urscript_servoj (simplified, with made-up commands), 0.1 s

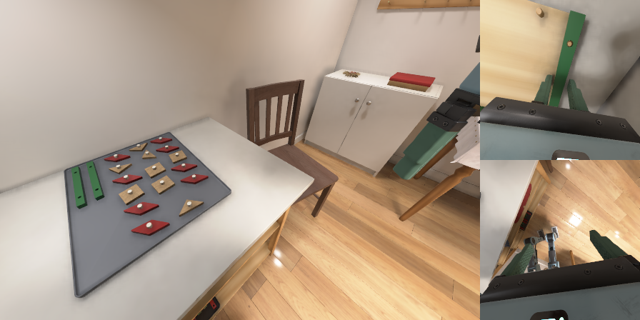R joints 151 58 -76 117 -58 114 -112, 385 -276 276, 0 0 -100, 0 -100 0, 110. L joints 131 117 -95 82 -93 91 13, 196 762 27, 0 0 -100, -74 67 0, 31. Torso joints 293. Base. Head 1 41. Camera 232 1 422, 75 1 -66, 1 -100 0
right: servoj([2.6348, 1.0190, -1.3326, 2.0484, -1.0207, 1.9921, -1.9606])
right: rq_move(0)
left: servoj([2.2920, 2.0392, -1.6499, 1.4308, -1.6274, 1.5924, 0.2286])
left: rq_move(184)
set_torso([0.293])
set_base([0.000, 0.000, 0.0000])
set_head([0.0087, 0.7183])

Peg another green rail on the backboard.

left: servoj([2.2884, 2.0373, -1.6367, 1.4309, -1.6270, 1.6012, 0.2293])
set_base([0.000, 0.000, -0.0001])
